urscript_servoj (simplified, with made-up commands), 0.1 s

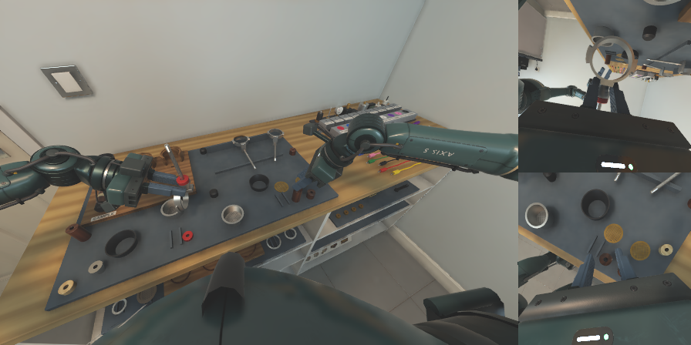R joints 87 65 -91 124 -95 59 4, 428 -175 96, 27 40 -88, 82 -57 0, 39. L joints 84 70 -95 114 -34 46 103, 401 132 151, 0 -90 -43, 100 0 1, 20. Torso joints 387. Base. Camera 110 -11 459, 71 -10 -70, -14 -99 0
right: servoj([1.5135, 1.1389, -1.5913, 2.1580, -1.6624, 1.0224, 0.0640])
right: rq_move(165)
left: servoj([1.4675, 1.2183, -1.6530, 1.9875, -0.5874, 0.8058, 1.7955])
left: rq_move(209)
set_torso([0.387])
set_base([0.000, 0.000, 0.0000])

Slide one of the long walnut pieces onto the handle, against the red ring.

right: servoj([1.4664, 1.1376, -1.6125, 2.1572, -1.7175, 0.9801, 0.0710])
left: servoj([1.4676, 1.2193, -1.6522, 1.9883, -0.5858, 0.8060, 1.7948])
left: rq_move(255)
set_base([0.000, 0.000, 0.0001])
